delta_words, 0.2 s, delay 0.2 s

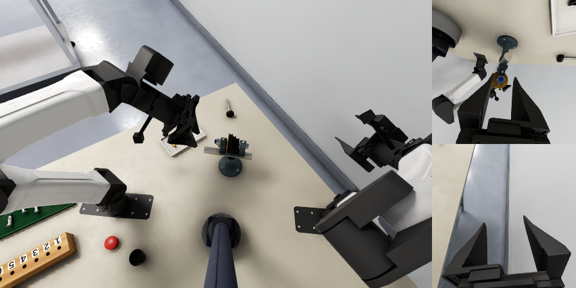R 369 505 352, -13 60 79, 60 -59 55, 75. L -57 489 310, 77 63 -11, 10 5 99, 40. Camera 1430, 0 86 51, 100 0 0

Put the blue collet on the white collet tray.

L right 10 up 2 near 5 tipnear 1 cw 2 tipright 2
